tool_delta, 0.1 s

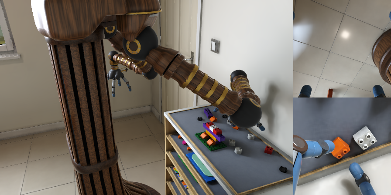R 488 716 1177, 13 98 11, 75 -18 64, 44, tips 0 -32 179, 146 0 158, 0 32 179, -144 0 159. L -277 753 1807, 0 100 -1, 99 0 -11, 195, tips 0 110 179, 110 0 179, 0 -110 179, -110 0 179. Base. Camera 767, -2 42 91, 100 4 0

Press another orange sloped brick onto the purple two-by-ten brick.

R500494517500500500487t500504500i500500500m500493500r498500498 L500500500500500500500 B500500500
